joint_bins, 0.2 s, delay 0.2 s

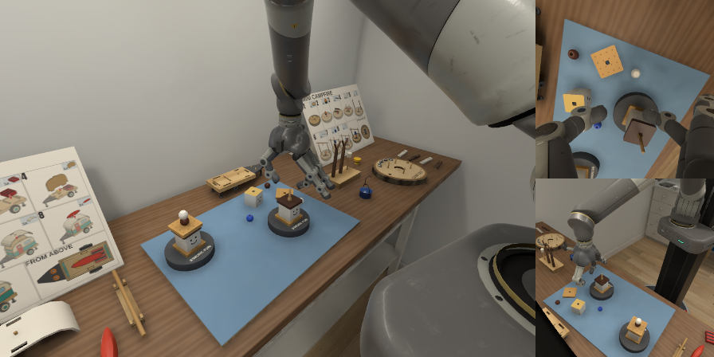R joints -29 48 -44 100 27 58 96, 618 -31 907, -1 0 -100, -83 -56 1, 54, tips 0 -40 163, 30 119 162, 0 38 165, -30 125 157. Torso joints 797. Base. Camera 48 324 1297, 78 -39 -49, -45 -89 0

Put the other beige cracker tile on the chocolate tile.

142 142 138 105 122 131 106 91 128 128 128 128 130 126 128 128 128 128 128 128 128 128 128 128
